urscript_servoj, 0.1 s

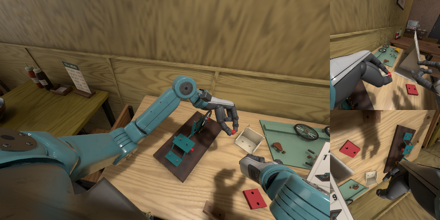R joints 68 31 -80 137 19 -98 -34, 449 -100 198, 85 -38 -37, 8 78 -62, 18, tips 15 24 124, 15 69 125, 6 44 74. L joints 40 12 -20 102 60 -79 27, 500 14 203, -30 -67 -68, -91 42 0, 5, tips 15 -33 124, 15 -60 126, 7 -45 63. Torso joints 284. Base. Head 34 46. Camera 144 46 581, 58 39 -71, 56 -83 0
servoj([1.1820, 0.5420, -1.3898, 2.3942, 0.3322, -1.7137, -0.5888]) # right
rq_move(208) # right
set_thumb([0.015, 0.024, 0.124]) # right
set_index([0.015, 0.069, 0.125]) # right
set_middle([0.006, 0.044, 0.074]) # right
servoj([0.6898, 0.2136, -0.3475, 1.7746, 1.0466, -1.3801, 0.4790]) # left
rq_move(241) # left
set_thumb([0.015, -0.033, 0.124]) # left
set_index([0.015, -0.060, 0.126]) # left
set_middle([0.007, -0.045, 0.063]) # left
set_torso([0.284])
set_base([0.000, 0.000, 0.0000])
set_head([0.5979, 0.7959])

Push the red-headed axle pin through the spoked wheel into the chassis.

servoj([1.2193, 0.5375, -1.4499, 2.3859, 0.3200, -1.6796, -0.7001]) # right
rq_move(209) # right
set_index([0.015, 0.070, 0.125]) # right
set_middle([0.006, 0.043, 0.074]) # right
rq_move(255) # left
set_thumb([0.016, -0.042, 0.121]) # left
set_index([0.017, -0.050, 0.123]) # left
